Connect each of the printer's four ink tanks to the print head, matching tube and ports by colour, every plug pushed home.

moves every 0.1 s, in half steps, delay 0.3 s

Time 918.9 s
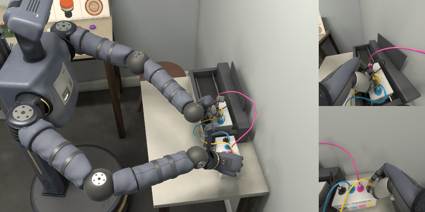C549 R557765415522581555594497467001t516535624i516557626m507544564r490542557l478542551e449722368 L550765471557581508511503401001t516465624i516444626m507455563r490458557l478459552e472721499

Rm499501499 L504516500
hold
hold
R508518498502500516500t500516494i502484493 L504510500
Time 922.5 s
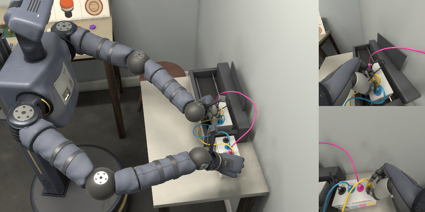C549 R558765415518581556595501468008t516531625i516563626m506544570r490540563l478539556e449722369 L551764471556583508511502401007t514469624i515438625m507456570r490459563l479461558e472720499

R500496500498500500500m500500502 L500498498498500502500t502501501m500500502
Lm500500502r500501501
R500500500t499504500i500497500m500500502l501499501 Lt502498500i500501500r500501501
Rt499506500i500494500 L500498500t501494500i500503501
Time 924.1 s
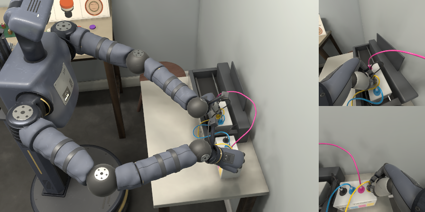C549 R558762416517585550595500468000t515538625i516554626m506544571r490540563l479539556e451719370 L551762470553585506511500401000t515461625i516445626m506456571r490460563l479461558e472718498

Lt501487496i502512496m500500497r500500497l500500498
Lt501486496i503514495m500500497l500500498
R500504500t500509497i501491497m500500499l500500499 L502504500t501483495i503516494m500500497r500499497l500500498
R500510502 L502508502t501483494m500500497l500499498
R502518502t501510497m500500499r499501499 L502516502m500500497r500499498l500499498
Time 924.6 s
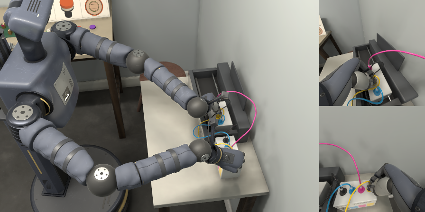C549 R558762416517585550595500468000t515538625i516555626m506544568r490541560l479540555e451719370 L551762470553585506511500401000t515461625i516445626m506456568r490460560l479460555e472718498

R502526502t501512496i502489496m500500498r499501498l500501499e504502504 L502526502i502517494m500499498r500499498
R502536500t501513496i502488496l500501498 L502534500e496510496
R502544498t500514495i502487495m500500497r500501498 L504542500m500499499r499499499l500499499e496514492
R502552498t500516495i502486495m500501498r500501498l500501498 L506544500e496516492
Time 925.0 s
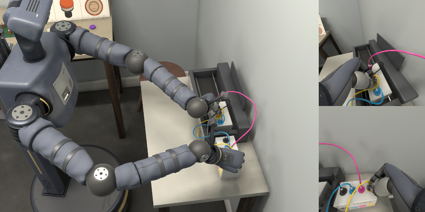C549 R558762416518584551595499468000t516538625i516554626m506544567r490541559l478540554e451719371 L551762471554584506511500401000t516460625i517445627m506456564r490459557l478459552e472718497

R502558496t499511497i501490497m500500499 L506550500
R504558494m500500502r500500501l501500501 L506550500
R504558494r500499502l501499502 L508550500t498486495i500513495r500499500
Rm500500503 Lt497488496i499510496m500500502r500499501l501501501
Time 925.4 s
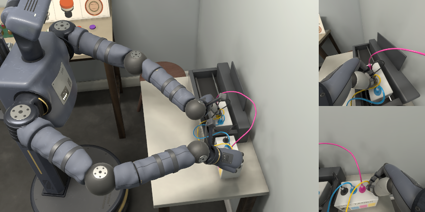C549 R557763417520583552595497468000t517538625i516554626m506545564r490543557l478542552e451719371 L551764471555583506511500401000t518461625i518446627m506455563r490458556l478458551e471719497

Lm500501503r500500502l501501502
hold
R504550494 Lm500501503r500501502l500501502
R504540492
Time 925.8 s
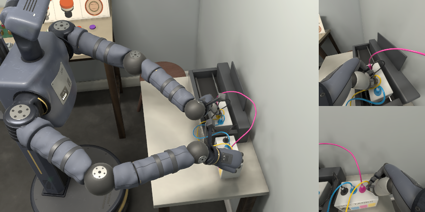C549 R557763417521583552595496468000t517537626i516554626m506544566r490542559l479541553e451720371 L551764471556583506511500401000t519462625i517446626m506455563r490458557l478459552e471719496

R506532490
R508526492
R508532494 L506550498
R508542496
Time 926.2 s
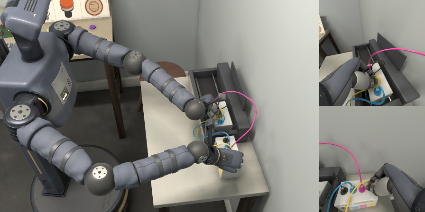C549 R557763417520584551595498468000t517537626i516554626m506544567r490542559l478541553e451719371 L551764471556583506511500401000t518462625i516446626m506456567r490459559l478460554e471719497

R508554496
R506562494
R506558496
hold
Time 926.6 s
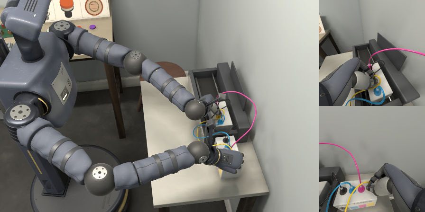C549 R557763416520583551595497468000t517537626i516553626m506544567r490542559l478541553e451720371 L551764471556583506511500401000t518462625i516446626m506456567r490459559l478460554e471719497

hold
R504536500 L506532498
R504516500 L504514498
R504502498 L504500498
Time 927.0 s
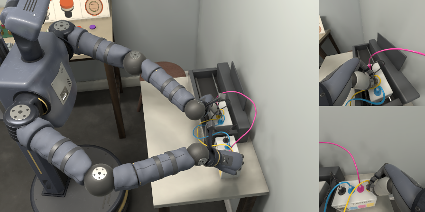C549 R557764416521583552594497467000t518538626i516554626m506544567r490542559l478541553e451721371 L551764471556583506511500401000t518462625i516446626m506456567r490459559l478460554e471719496

R502492498 L502492498
R500490500t499513496i502489496r500500501l500499501 L500490500
Rt500515496i502488496 Lt500487496i502513496
Rt500516495i502487495m500500499r500500499l501500500 Lt501486495i502514495m500499499l501499499
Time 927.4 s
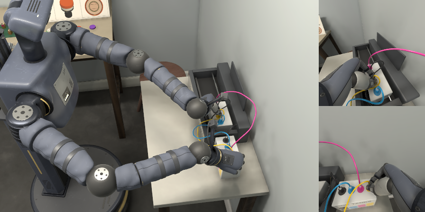C549 R558763416517585550595500468000t516537626i516554626m506544567r490542559l478541553e450719370 L551763471553585505510500401000t515461625i516445626m506456567r490459559l478460554e472718498

Rt501517494i503486495m500500498r500501498l501501499 Lt502484495i503516495m500499498r500499499
Rt501518493i503484494m500500497l501501498 Lt502483494i503517494r500499498l501499498
Lt501487496i502513496m500500497l500499498
Rt501518494m500500498r500501498l500501498 L496494502t501489497i501511497m500500498
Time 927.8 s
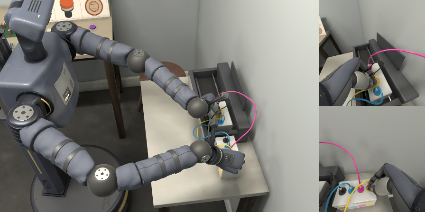C549 R558763416517585550595500468000t515537626i516553626m506544567r490542559l479540554e451719370 L551763471552585505511500401000t514461625i516445626m506456567r490459559l478459554e472718498

L496492502t501490497i501509497m500500499l501500500
Lm500500501r500500501l500501501
Lm500500502
Lt502487496i502510497
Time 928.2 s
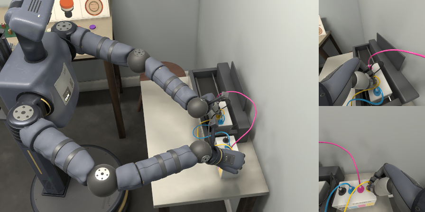C549 R558763416517585550595500468000t515538625i517553626m506545564r490543557l479542552e451719370 L551763471552585505511500401000t514462626i516446626m506455564r490458557l478458552e472718499

Lt502486496i502511497
Rt501517494i501485494 Lm500500499
Rt501509496i501493497m500500503r500499502l500499501 Lt502493497i501505498m500501502r500500502l501500502
Rt501498498i499507500m500500506r500498506l501498505 Lt501502498i499496499m500500506r500500504
R498494498t501491499i499512500l501498507 Lt501507499i498490500r500502506l501501505
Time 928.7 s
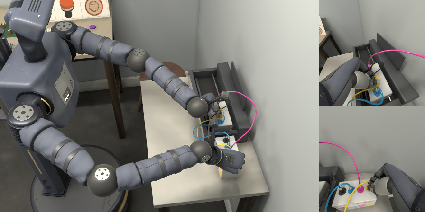C549 R558763416517585550595500468000t515538626i517553626m506544563r490543556l478542551e451719370 L551762471552585505511500401000t514462626i517447626m506455565r490458558l478459553e472718499

Rt500491499i498513499m500500506 Lt501508499i498491499m500500506r500500504l500500503
Rt500492500i499508500m500501503r500500502l500499504 Lm500500502r500500502l500500503
Rt500497500m500500502r500500502l500500502 Lt500503500i500498499m500500502r500500502l500500502
Rm500500502 Lm500500501
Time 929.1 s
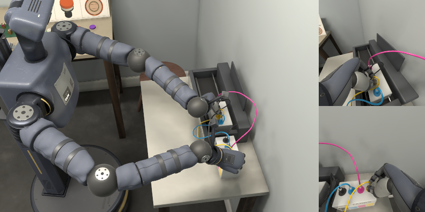C549 R558762416518585551595500468001t515535624i516558626m506544569r490541561l479540555e451719370 L551762471553585506511500401000t515463624i516443626m506456570r490458562l479460555e472717499

R498498498r500500502l500500501 L496498500
R496484492 L488484502m500501501r500501501l500501501
R492472482m500499501 L482472504500504500500
R491462474r500499501 L474462505500514500500
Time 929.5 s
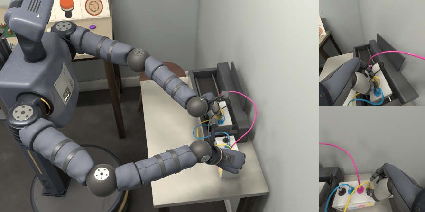C549 R558762415517585550595500468012t515528624i515566626m506545572r490541564l479539559e450719370 L551762471553585505511500401008t515470624i515437625m506456573r490459565l478460559e472717499

R489456466m500499501 L470456511500526500500e526472589
R489458466e484478480 L470460519500532500500
R489466466e486478482 L472466523500536500500
R491470466 L471472527500538502500
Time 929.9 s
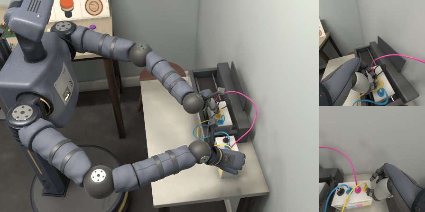C549 R557757412517585550595500467012t515528624i515566626m506544574r490541565l479539560e449717368 L547756471553585503506500400008t515470624i515437625m506456574r490460566l478461560e476715507

R491474464 L473472531500538502500
R491474464 L473474533500536500500
R489476462 L473476537500536500500
R489480460 L475480543500536500500
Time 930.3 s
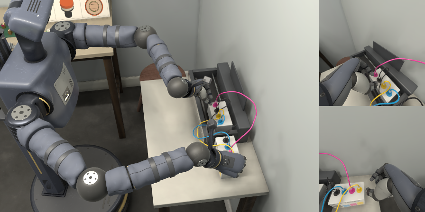C549 R554749404517585550595500468012t515528624i515566626m506543574r490540566l479539560e445713363 L541748476552585489479500402008t515470624i515437625m506456574r490460566l478461560e479710529

R489482460 L477482546500536500500
R491486464 L479486544500530502500e476490582
R493490470 L481490538500524502500e477490566
R494494476 L485494530500514500500
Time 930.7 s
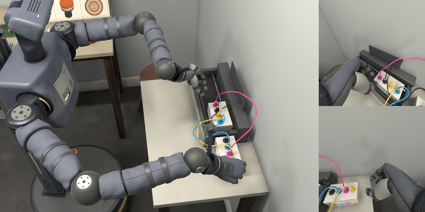C549 R552744395517585550595500468012t515528624i515566626m506543574r490540566l479539560e442711360 L535743484547584475453500412008t515470624i515437625m506456574r490460566l478461560e477708549

R496496482 L492496520500506500500
L498496510
hold
R500500500
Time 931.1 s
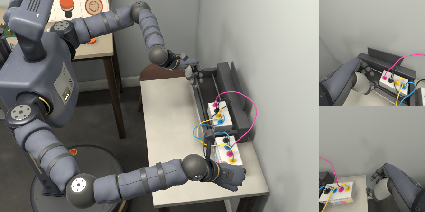C549 R550742389517585550595500468012t515528624i515566626m506543574r490540566l479539560e440711358 L530741492542585467438500421008t515470624i515437625m506456574r490460566l478461560e472706564

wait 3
L500502500
L502504500
hold
hold
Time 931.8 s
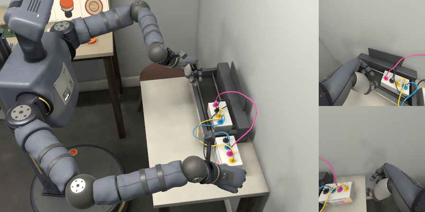C549 R550741387517585550595500468012t515528624i515566626m506543574r490540566l479539560e439711358 L530741493541585467438500422008t515470624i515437625m506456574r490460566l478461560e472706565

hold
hold
hold
hold
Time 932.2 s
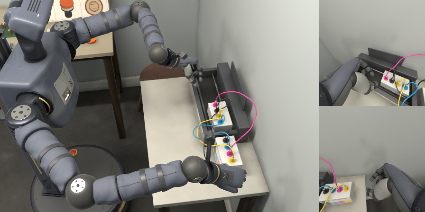C549 R550741388517585550595500468012t515528624i515566626m506543574r490540566l479539560e439711358 L531741493541585467438500422008t515470624i515437625m506456574r490460566l478461560e472706565

hold
hold
hold
hold
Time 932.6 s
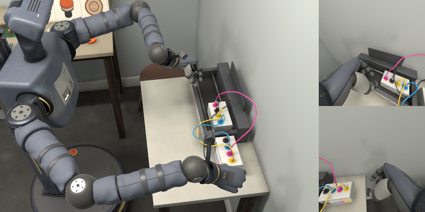C549 R550741388517585550595500468012t515528624i515566626m506543574r490540566l479539560e439711358 L530741493541585467438500422008t515470624i515437625m506456574r490460566l478461560e472706565

hold
hold
hold
hold
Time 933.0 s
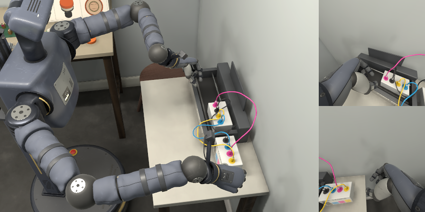C549 R550741388517585550595500468012t515528624i515566626m506543574r490540566l479539560e440711358 L530741493541585467438500422008t515470624i515437625m506456574r490460566l478461560e472706565

done
